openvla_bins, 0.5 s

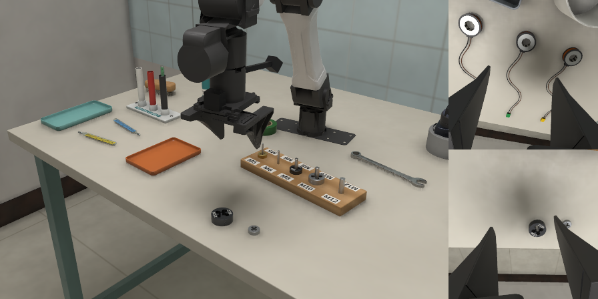R 27 -21 865, -1 89 45, 86 24 -46, 70. L 522 120 579, 4 90 44, 83 22 -52, 75. Camera 491, -2 -89 -45

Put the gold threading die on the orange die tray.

135 121 153 128 132 131 159 128 128 128 128 128 128 255
